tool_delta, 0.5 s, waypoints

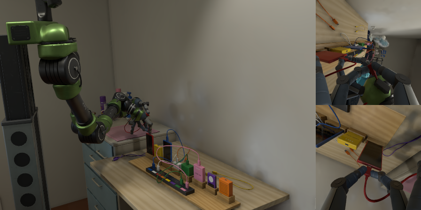R -85 566 1811, 41 89 20, -81 25 53, 51, tips 0 -12 146, 12 103 128, -12 9 144. L -82 481 1844, 54 32 -78, 14 -95 -29, 51, tips 0 15 143, 12 -104 128, -12 -2 142. Base. Camera 748, -1 23 97, 100 5 0

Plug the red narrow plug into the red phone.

R503501505499500498491t500504496i500500500m500475486 L500501501500500500485t500491496i500501501m500513493 B500500500
